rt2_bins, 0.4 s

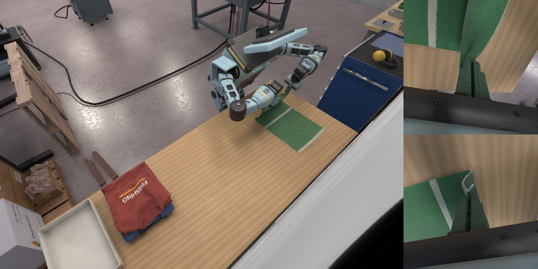R 335 -114 146, -19 0 -98, -98 1 19, 4. L 339 153 144, -19 0 -98, -98 1 19, 2. Base. Camera 868 -1086 1207, -48 37 -80, 64 77 -3

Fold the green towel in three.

0 151 128 112 130 152 128 249 151 128 111 128 153 128 255 128 128 128
